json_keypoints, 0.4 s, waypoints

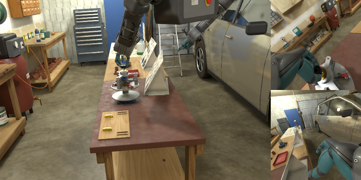R 393 -491 316, 66 15 -73, 23 -97 1, 44, tips 15 6 125, 15 87 126, 7 44 74, -10 41 66. L 539 -32 270, -1 0 -100, -82 -57 1, 28, tips 15 -24 124, 23 -67 125, 7 -68 125, -10 -43 55. Base. Camera -783 1052 704, 70 -63 -34, -68 -73 -6
{"right": {"points": [312.8, -509.6, 403.6, 385.2, -460.0, 315.6, 400.0, -522.8, 316.0], "thumb": [15.0, 6.0, 124.6], "index": [14.7, 87.4, 125.6], "middle": [6.7, 43.7, 74.1], "ring": [-9.9, 40.6, 65.5]}, "left": {"points": [539.5, -31.8, 390.3, 518.9, -46.0, 270.5, 558.5, -18.2, 270.2], "thumb": [15.3, -23.8, 124.3], "index": [23.4, -66.6, 125.3], "middle": [6.6, -67.7, 125.1], "ring": [-9.9, -42.8, 55.4]}, "base": [0.0, 0.0, 0.000]}

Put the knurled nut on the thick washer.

{"right": {"points": [313.0, -509.7, 403.6, 385.4, -460.3, 315.6, 400.1, -522.8, 316.0], "thumb": [14.9, 6.2, 124.7], "index": [14.7, 87.2, 125.6], "middle": [6.7, 43.7, 74.2], "ring": [-10.4, 40.7, 64.7]}, "left": {"points": [540.8, -33.0, 383.3, 526.3, -42.2, 263.4, 554.5, -23.7, 263.3], "thumb": [16.4, -40.8, 120.3], "index": [23.0, -58.6, 123.3], "middle": [6.2, -59.7, 122.2], "ring": [-9.9, -42.3, 55.6]}, "base": [-0.1, 0.0, 0.000]}
